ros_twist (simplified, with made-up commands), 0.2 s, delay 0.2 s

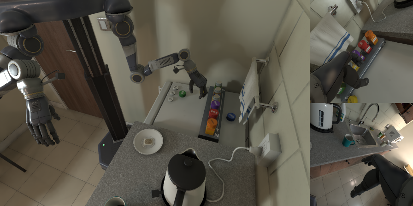R 424 -159 302, 0 0 -100, 100 0 0, 96, tips 15 -12 123, 21 106 124, 4 106 125, -13 107 122, -28 104 102. L 303 531 138, 1 1 -100, -91 -41 -1, 48, tips 16 -15 124, 24 -78 126, 6 -77 125, -10 -40 60, -22 -40 55. Base. Camera 910 113 791, -68 18 -71, 32 94 -7

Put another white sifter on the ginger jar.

right_twist: {linear: {x: 0.000, y: 0.000, z: 0.000}, angular: {x: 0.00, y: 0.00, z: 0.00}}
right_gripper: {position: 0.096}
right_thumb: {thumb_x: 0.000, thumb_y: 0.000, thumb_z: 0.000}
right_index: {index_x: 0.000, index_y: 0.000, index_z: 0.000}
right_middle: {middle_x: 0.000, middle_y: 0.000, middle_z: 0.000}
right_ring: {ring_x: 0.000, ring_y: 0.000, ring_z: 0.000}
right_little: {little_x: 0.000, little_y: 0.000, little_z: 0.000}
left_twist: {linear: {x: -0.223, y: -0.160, z: -0.058}, angular: {x: -0.01, y: -0.02, z: 0.70}}
left_gripper: {position: 0.048}
left_thumb: {thumb_x: 0.000, thumb_y: 0.000, thumb_z: 0.000}
left_index: {index_x: 0.000, index_y: 0.000, index_z: 0.000}
left_middle: {middle_x: 0.000, middle_y: -0.005, middle_z: 0.000}
left_ring: {ring_x: 0.000, ring_y: 0.001, ring_z: 0.008}
left_little: {little_x: 0.000, little_y: 0.000, little_z: 0.000}
cmd_vel: {linear: {x: 0.000, y: 0.000}, angular: {z: 0.00}}
